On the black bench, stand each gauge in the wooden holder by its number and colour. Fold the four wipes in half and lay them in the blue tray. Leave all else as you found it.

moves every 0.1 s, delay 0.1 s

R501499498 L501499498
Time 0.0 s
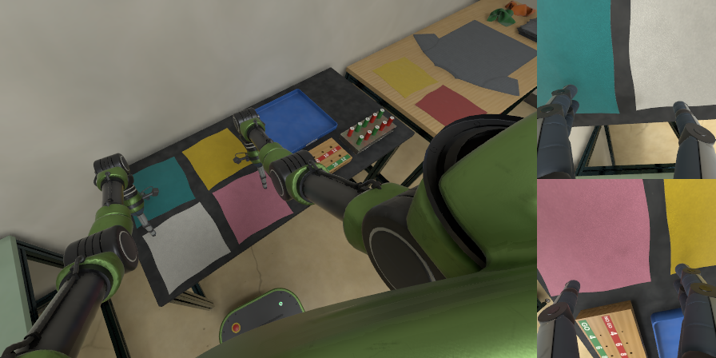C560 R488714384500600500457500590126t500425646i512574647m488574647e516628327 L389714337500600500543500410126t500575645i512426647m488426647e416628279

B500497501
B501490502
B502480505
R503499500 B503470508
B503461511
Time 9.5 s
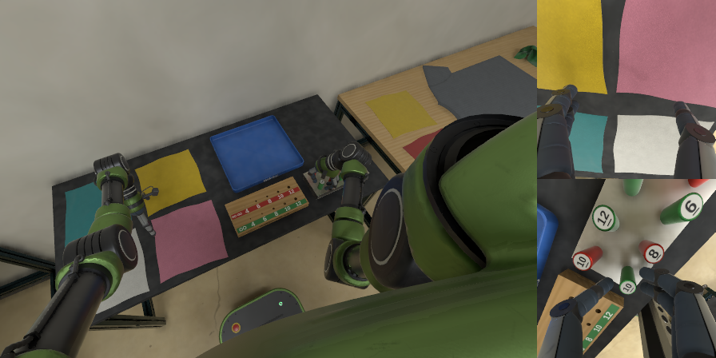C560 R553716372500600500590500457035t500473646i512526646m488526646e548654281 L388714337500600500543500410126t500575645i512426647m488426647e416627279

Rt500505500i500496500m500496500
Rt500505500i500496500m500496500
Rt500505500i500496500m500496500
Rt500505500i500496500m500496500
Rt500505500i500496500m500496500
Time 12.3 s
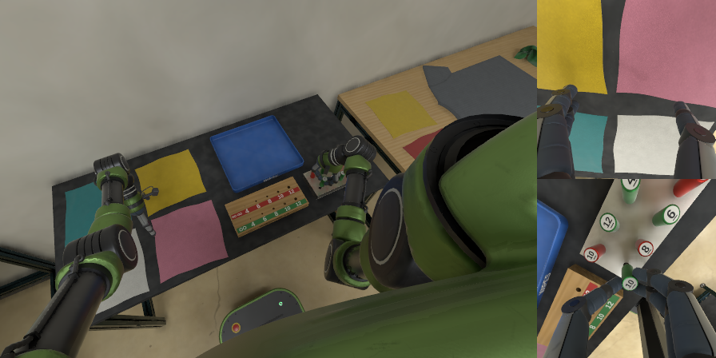C560 R553707372500600500590500457011t500487644i512516646m488515646e548654281 L388714337500600500543500410126t500575645i512426647m488426647e416627279

hold
R500497499
hold
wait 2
Rt500513495
hold
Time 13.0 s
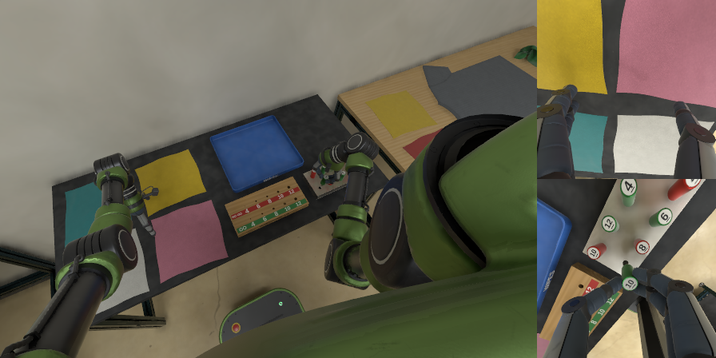C560 R554704372500600500590500457011t500487644i512516646m488515646e548654281 L388714337500600500543500410126t500575645i512426647m488426647e416627279

hold
hold
R493499496
R485500492
R474500487
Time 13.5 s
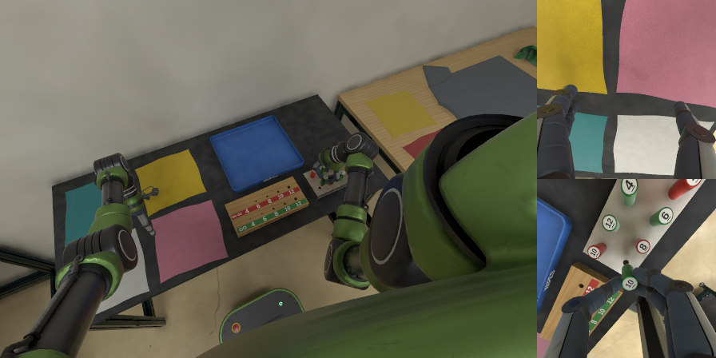C560 R553704372500600500590500457011t500487645i512516646m488515646e548654280 L388714337500600500543500410126t500575645i512426647m488426647e416627279

R466500483
R461500481
R459500480
R458500480
R458500480
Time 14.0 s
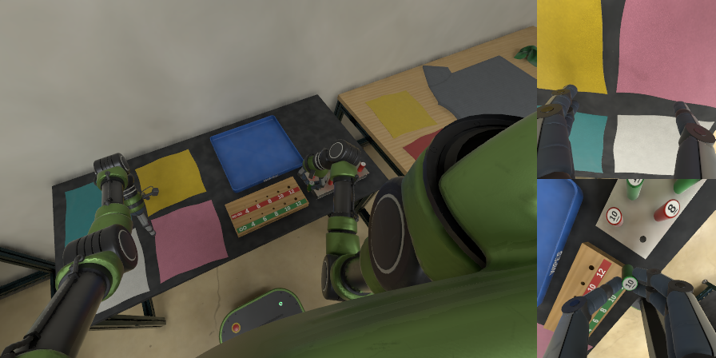C560 R538705365500600500590500457011t500487645i512516646m488515646e545654272 L388714337500600500543500410126t500575645i512426647m488426647e416627279

R459500480i500486494
R460500481
R462502482
R467504484
R476507488
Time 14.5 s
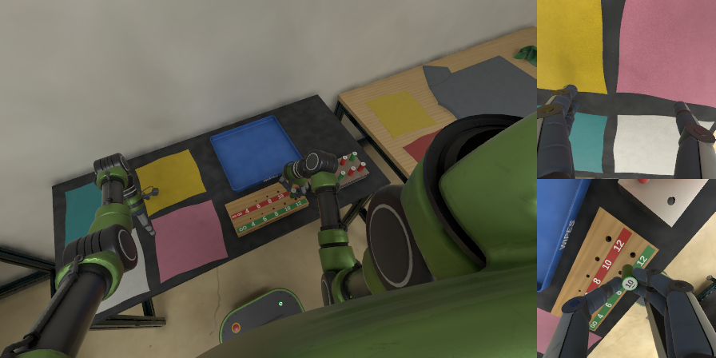C560 R520705357500600500590500457011t500487645i512516646m488515646e544655264 L388714337500600500543500410126t500575645i512426647m488426647e416627279

R486508492
R494509496
R498508498
R500505499
hold
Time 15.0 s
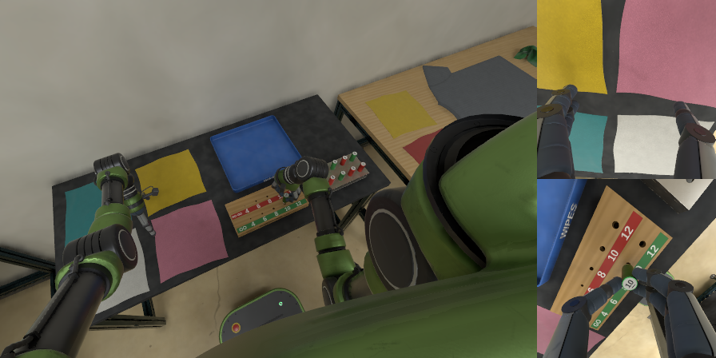C560 R515709355500600500590500457011t500487645i512516646m488515646e545654262 L388714337500600500543500410126t500575645i512426647m488426647e416627280

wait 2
R500500499500500499500
R499501499499500498500
R499502499499500497500
R499502499499500497500
hold
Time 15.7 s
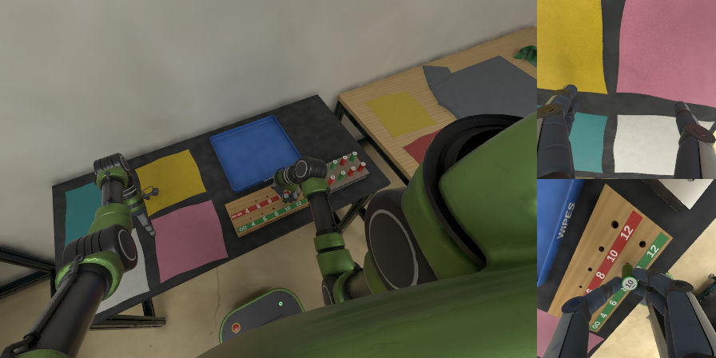C560 R515710355502600499590498457011t500487645i512516646m488515646e545654262 L388714337500600500543500410126t500575645i512426647m488426647e416627280

hold
hold
R500500499
hold
R500502499t500512495
R500502499
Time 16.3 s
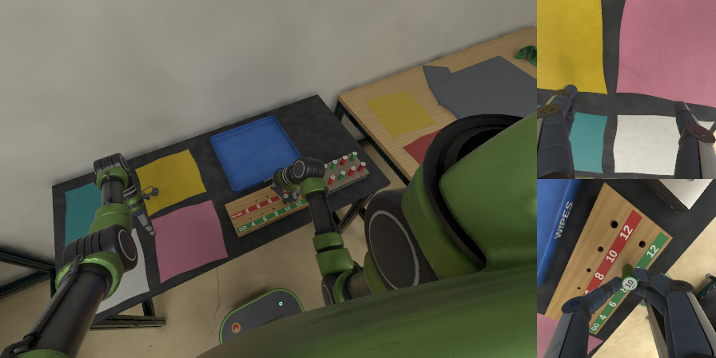C560 R515710355503600499590496457011t500487645i512516646m488515646e545655263 L388714337500600500543500410126t500575645i512426647m488426647e416627280

R500503498
R500503498
R500503499
R501503499
hold
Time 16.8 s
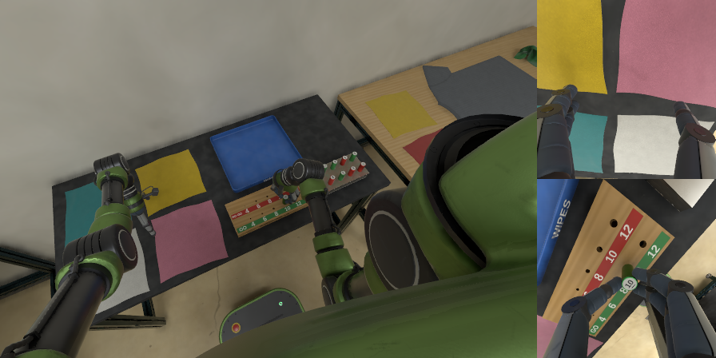C560 R515712355503600498590496457011t500487645i512516646m488515646e545655263 L388714337500600500543500410126t500575645i512426647m488426647e416627279

hold
hold
R500502499
R500504499
R500505499
R500505499
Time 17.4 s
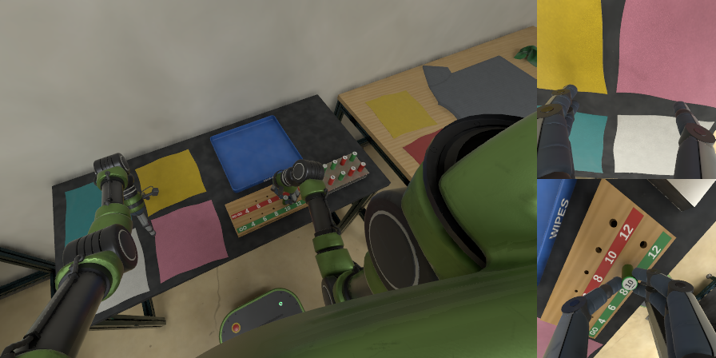C560 R515714355503600498590496457011t500487645i512516646m488515646e545654263 L388714337500600500543500410126t500575645i512426647m488426647e416627279

R500506499
R500506499
hold
hold
hold
Rt500506498i500492497m500495498
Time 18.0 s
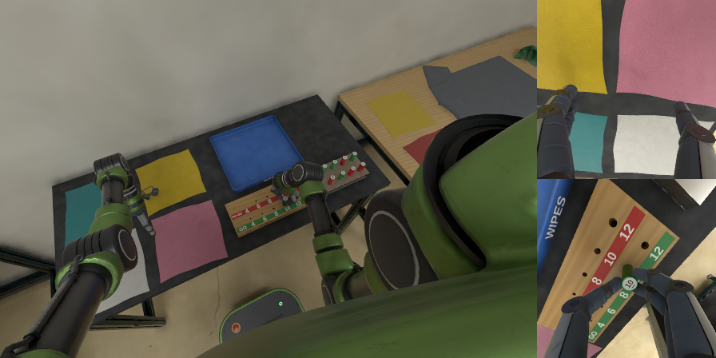C560 R515716355503600499590496457012t500487645i512516646m488515646e545654263 L388714337500600500543500410126t500575645i512426647m488426647e416627280

Rt500501500i500499500m500499500
Rt500499500i500501500m500502500
Rt500497500i500503500m500503500
Rt500496500i500503500m500504500
Rt500490500i500508500m500508500
Rt500489500i500509500m500509500
Rt500492500i500506500m500506500
Ri500502500
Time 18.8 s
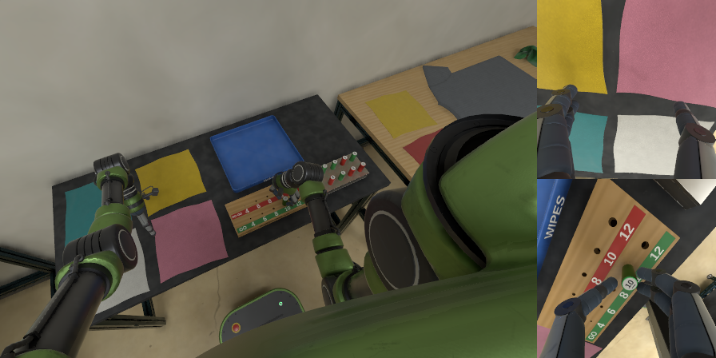C560 R515716355503600498590496457029t500477645i512524646m488523646e545655263 L388714337500600500543500410126t500575645i512426647m488426647e416627279

hold
Ri500499500
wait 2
R501495499
R501490499
R501482499
R501477500
